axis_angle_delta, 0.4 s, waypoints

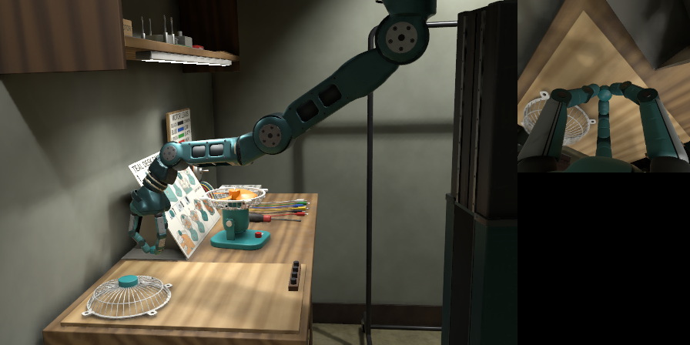R 665 -145 71, 0 0 -100, -99 -14 0, 19, tips 0 -16 152, 17 10 152, -15 9 152. Base. Camera 383 1102 495, 1 -98 -19, -100 0 -3

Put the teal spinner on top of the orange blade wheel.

position: 0.0 0.0 2.9; rotation: -0.83 0.53 -0.18 0.1; gripper: 0.4; thumb: 0.0 0.8 -0.4; index: -1.1 -0.6 -0.5; middle: 1.2 -0.7 -0.6
base: 0.0 0.0 0.0
